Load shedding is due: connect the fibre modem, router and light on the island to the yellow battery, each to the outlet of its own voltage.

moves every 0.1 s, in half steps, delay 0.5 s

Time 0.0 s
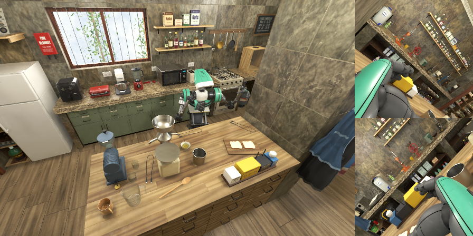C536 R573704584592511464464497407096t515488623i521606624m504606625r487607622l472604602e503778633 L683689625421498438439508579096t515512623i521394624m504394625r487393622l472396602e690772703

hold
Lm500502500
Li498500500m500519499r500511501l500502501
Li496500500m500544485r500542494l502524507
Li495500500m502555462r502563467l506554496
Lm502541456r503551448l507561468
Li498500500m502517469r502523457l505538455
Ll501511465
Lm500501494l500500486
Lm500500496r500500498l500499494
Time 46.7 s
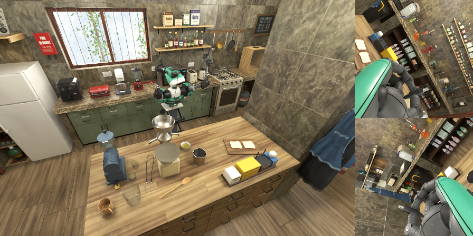C536 R496611578600495503505529404000t518535606i519556608m507545563r490544556l477542551e439687625 L571610654439495421425471559001t518465606i520444608m506454563r490456556l477458551e585690701

hold
B499496499
B501493500
B501488501
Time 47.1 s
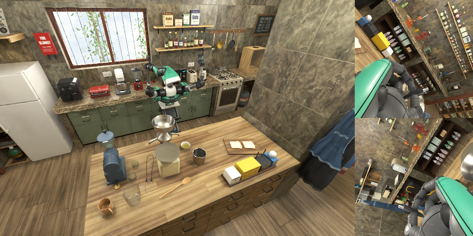C536 R471611585600495493495529404000t518535606i519556608m507545563r490544556l477542551e419687638 L553610653432495427431471566001t518465606i520444608m506454563r490456556l477458551e572690698

B501484501
B500479500
B500475500
B501471501
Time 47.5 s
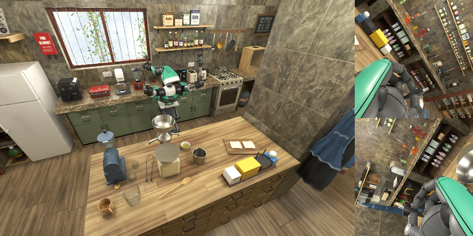C536 R469611585600496492494529405000t518535606i519556608m507545563r490544556l477542551e416687639 L553611652431495428432470567001t518465606i520444608m506454563r490456556l477458551e570690697

B501467501
B501463500
B500459500
B500455500
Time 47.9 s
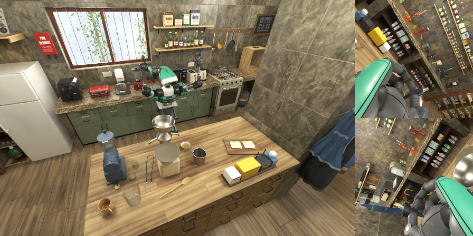C536 R459611582600496492494529405000t518535606i519556608m507545563r490544556l477542551e408687636 L542610649431495428432471567001t518465606i520444608m506454563r490456556l477458551e562690694

B500451500
B501449500
B501446500
B501443500
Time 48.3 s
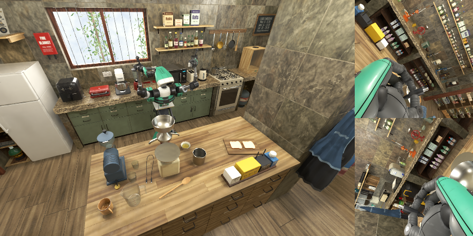C536 R445611575600496492494529405000t518535606i519556608m507545563r490544556l477542551e394687630 L528610643431495428432471567001t518465606i520444608m506454563r490456556l477458551e548690689

B501441501
B501439501
B501437500
B500435500
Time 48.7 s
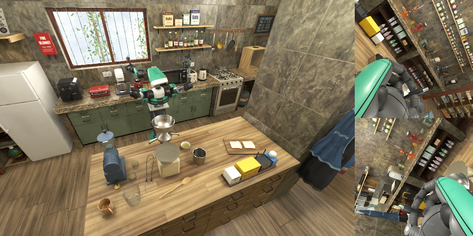C536 R427611568600496492494529405000t518535606i519556608m507545563r490544556l477542551e375687622 L510610636431495428432471567001t518465606i520444608m506454563r490456556l477458551e528690681

B501434500
B501433501
B501433500
B500433500
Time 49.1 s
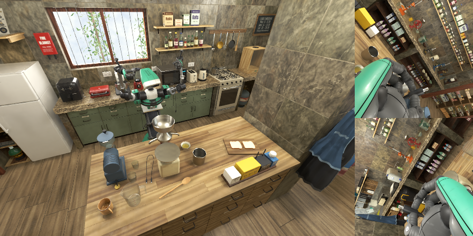C536 R400611557600496493494529405000t518535606i519556608m507545563r490544556l477542551e351687612 L483610625431495428432471567001t518465606i520444608m506454563r490456556l477458551e504690671

B501433500
B501434501
B501434501
B501435500
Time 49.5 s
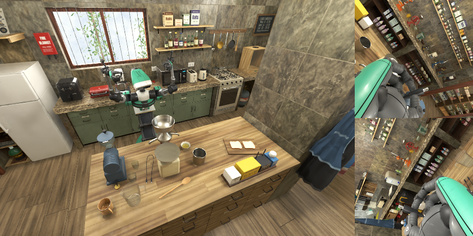C536 R377611548600496493494529405000t518535606i519556608m507545563r490544556l477542551e325687602 L460610616431495427432471567001t518465606i520444608m506454563r490456556l477458551e478690661

B501436500
B501438500
B501440500
B501443500
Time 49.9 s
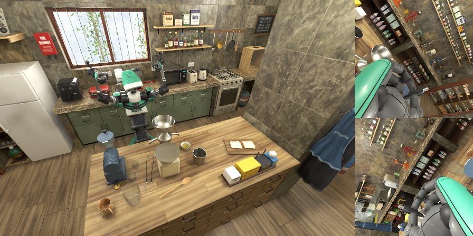C536 R349611536600496493494529405000t518535606i519556608m507545563r490544556l477542551e299687591 L431610604431495427431471567001t518465606i520444608m506454563r490456556l477458551e453690651

B500445501
B500448501
Rt502509496l501500500 B501451500
B501454500
